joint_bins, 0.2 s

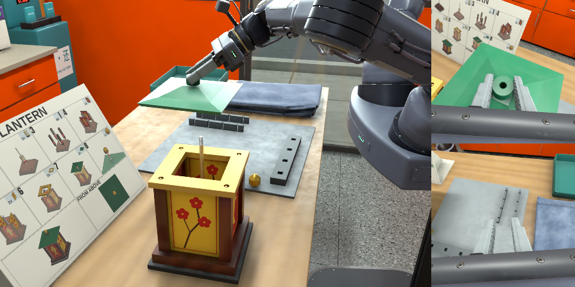R joints -20 -30 -18 139 133 -30 23, 351 -279 347, 71 3 -71, 3 -100 0, 24. L joints 20 58 67 108 56 -80 94, 587 85 298, 81 12 -57, 15 -99 0, 29. Torso joints 588. Base. Camera 480 995 582, 5 -89 -45, -100 -6 -1

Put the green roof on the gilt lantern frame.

128 128 128 128 128 128 128 55 150 109 142 137 142 136 118 44 128 128 128 128
